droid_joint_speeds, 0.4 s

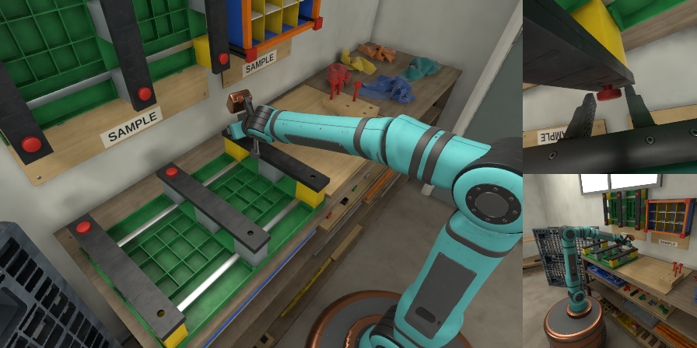R joints -1 -2 114 -37 17 43, 793 -22 141, 80 -16 -58, 19 98 0, 40. Camera 88 510 788, 53 -48 -70, -67 -74 1

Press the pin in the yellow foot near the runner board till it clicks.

[0.01, -0.01, -0.11, 0.35, 0.16, -0.36, 0.63]
